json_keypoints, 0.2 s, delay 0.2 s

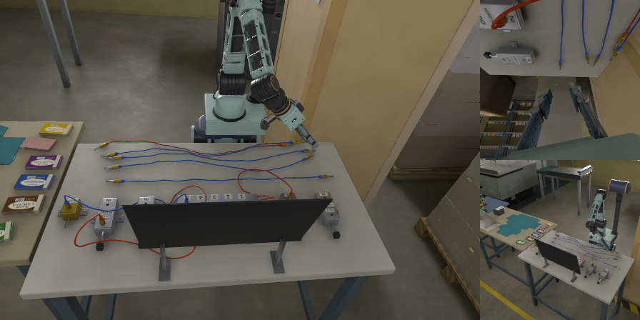R 379 244 1126, -1 67 -74, -96 -22 -19, 41. Base. Camera 1202 -153 1809, -72 14 -68, 11 99 9
{"arm": {"points": [380.7, 163.2, 1214.2, 408.0, 251.0, 1131.4, 350.0, 237.4, 1120.0]}, "base": [0.0, 0.0, 0.000]}

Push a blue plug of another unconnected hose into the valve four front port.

{"arm": {"points": [374.8, 206.4, 1130.9, 412.8, 301.8, 1057.6, 335.3, 295.6, 1050.9]}, "base": [0.0, 0.1, 0.000]}
